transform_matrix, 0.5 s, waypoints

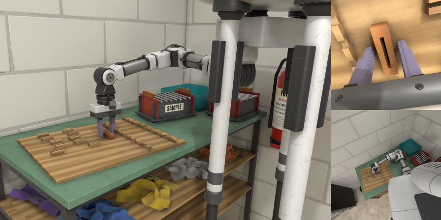R 523 379 28, 0 0 -100, -23 97 0, 37. Base. Camera -523 687 413, 85 -46 -26, -47 -88 2
matrix: -0.973 -0.230 -0.001 0.523 -0.230 0.973 0.002 0.379 0.001 0.002 -1.000 0.028; gripper: 0.037
base: 0.000 0.000 0.000

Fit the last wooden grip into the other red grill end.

matrix: -0.971 -0.238 -0.002 0.523 -0.238 0.971 0.003 0.379 0.001 0.003 -1.000 0.039; gripper: 0.000
base: 0.000 0.000 -0.001
